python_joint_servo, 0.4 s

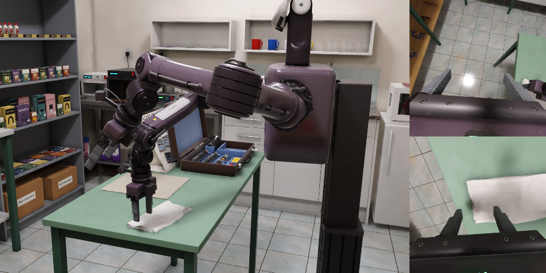R joints 87 -6 -119 54 -66 13 -10, 540 19 55, -1 -3 -100, -29 -96 3, 61. L joints 129 69 -117 116 -68 -9 -45, 549 309 335, 58 0 -82, 0 -100 0, 104. Torso joints 801. Base. Camera 75 1291 650, 19 -95 -23, -98 -20 2
right.servo_j([1.510, -0.102, -2.075, 0.939, -1.150, 0.234, -0.172])
right.gripper.move(0.061)
left.servo_j([2.256, 1.206, -2.045, 2.031, -1.192, -0.160, -0.781])
left.gripper.move(0.104)
torso.move(0.801)
base.move(0.000, 0.000, 0.000)

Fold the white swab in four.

right.servo_j([1.410, -0.185, -2.134, 0.773, -1.102, 0.247, -0.215])
right.gripper.move(0.052)
left.servo_j([2.256, 1.204, -2.045, 2.032, -1.193, -0.160, -0.779])
base.move(0.000, 0.000, 0.001)
